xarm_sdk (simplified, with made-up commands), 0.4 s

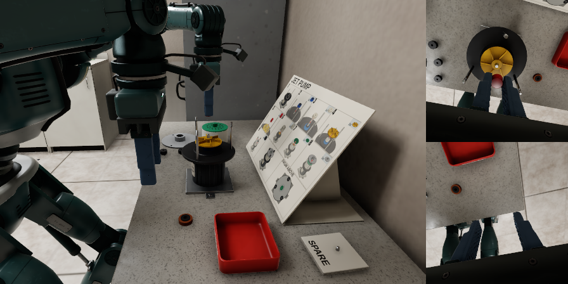R 392 -266 217, 0 1 -100, 1 -100 -1, 50. L 493 33 214, 0 0 -100, 1 -100 0, 17. Base. Camera 462 -614 404, 6 92 -40, 100 -6 0
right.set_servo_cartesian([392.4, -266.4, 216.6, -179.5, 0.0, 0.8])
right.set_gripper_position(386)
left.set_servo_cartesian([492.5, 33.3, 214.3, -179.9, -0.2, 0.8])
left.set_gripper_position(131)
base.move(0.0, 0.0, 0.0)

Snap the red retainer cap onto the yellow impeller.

right.set_servo_cartesian([392.3, -266.3, 216.7, -179.5, 0.0, 0.8])
left.set_servo_cartesian([492.5, 33.2, 170.1, -179.9, -0.1, 0.8])
left.set_gripper_position(2)
base.move(0.1, 0.0, 0.0)
